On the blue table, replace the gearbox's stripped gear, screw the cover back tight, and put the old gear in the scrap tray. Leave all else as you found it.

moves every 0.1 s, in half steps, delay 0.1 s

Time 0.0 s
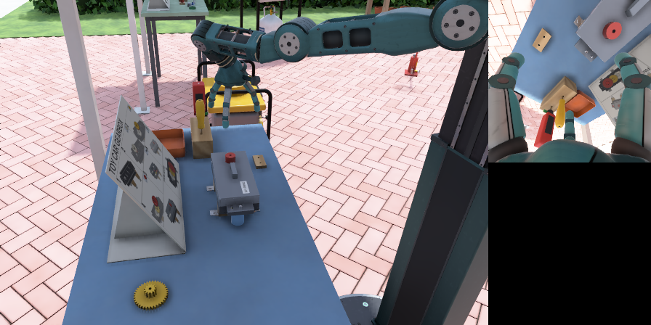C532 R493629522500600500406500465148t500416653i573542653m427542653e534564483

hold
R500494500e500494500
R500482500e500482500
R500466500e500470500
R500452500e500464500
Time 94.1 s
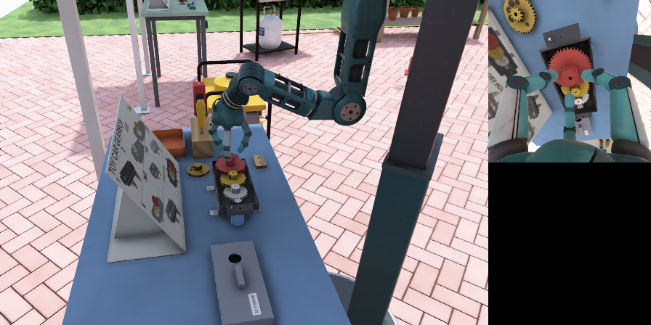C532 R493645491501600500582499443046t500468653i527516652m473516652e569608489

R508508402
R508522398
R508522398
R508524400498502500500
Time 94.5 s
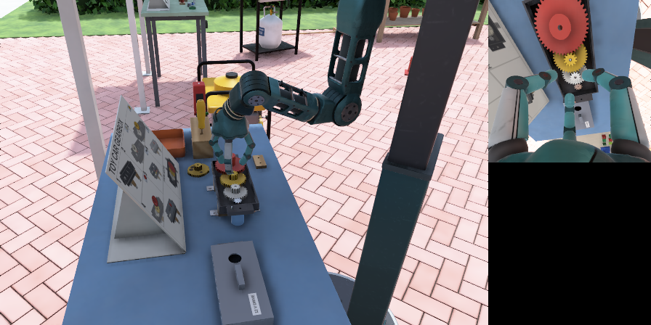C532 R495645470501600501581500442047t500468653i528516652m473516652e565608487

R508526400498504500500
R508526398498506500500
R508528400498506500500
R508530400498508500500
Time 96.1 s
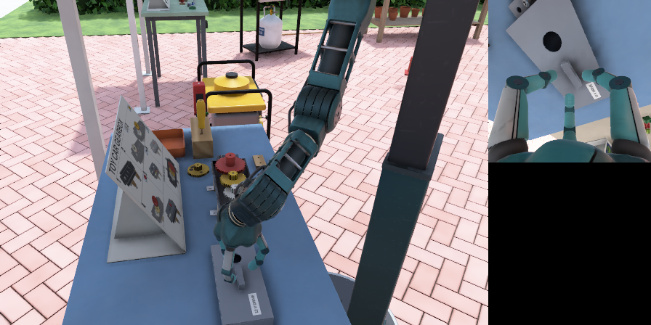C532 R500666401500600500563500423047t500468653i528516652m473516652e543590443

hold
hold
R498526500500498500500t500506500i496498500m504498500
R494548500500496500500
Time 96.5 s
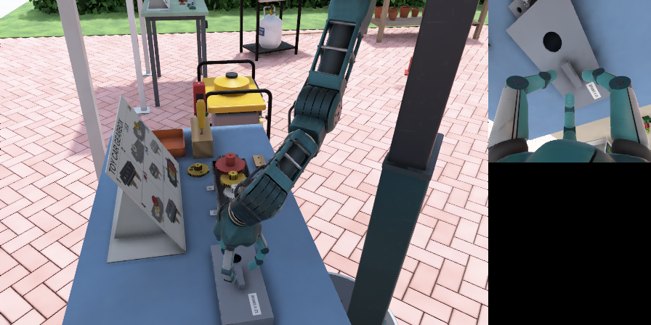C532 R500666401500600500563500423047t500468653i528516652m473516652e543591443

R496534500t500506500i496498500m504498500
R498512500t500506500i496498500m504498500
Rt500506500i496498500m504498500
Rt500506500i496498500m504498500
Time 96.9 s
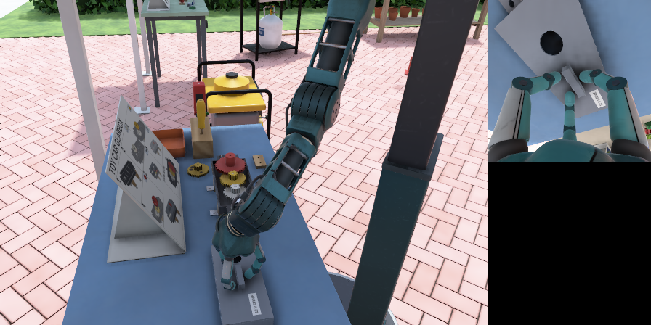C532 R499673401500600500565500424035t500476653i523514652m477513652e540587440

Rt500506500i496498500m504498500
Rt500506500i496498500m504498500
Rt500506500i496497500m504498500
Rt500506500i499500500m504498500
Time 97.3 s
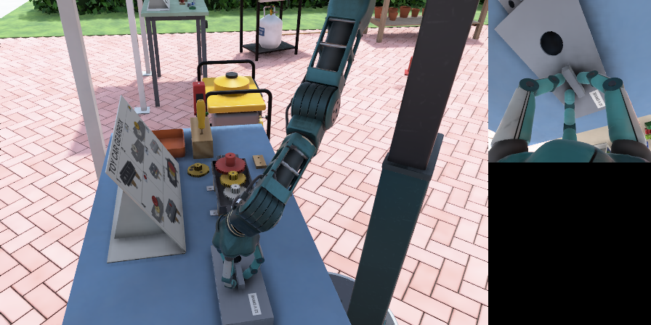C532 R499673401500600500565500424024t500483653i520511653m482511652e540587440

Rt500506500m504498500
Rt500500499m504498500
Rm504498500
Rm504498500
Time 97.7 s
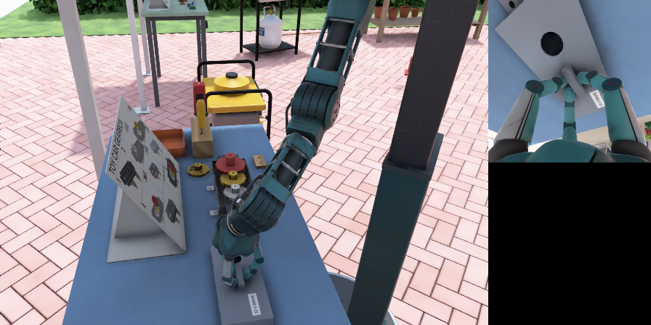C532 R499673401500600500565500424017t500488653i520511653m486508652e541587440

Rm504497500
Rm505497500
hold
Rm506497499
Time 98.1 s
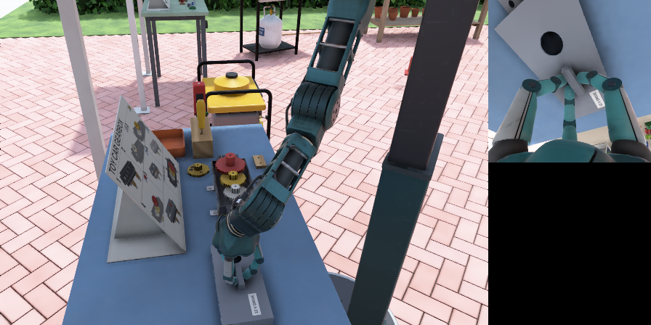C532 R499673401500600500565500424016t500486652i520511653m490506653e540587440

Ri498499499m503498498
Rt500510495i485491492m515492490
Rt500520489i473485484m526485480
Rt500524484i466480475m532481471
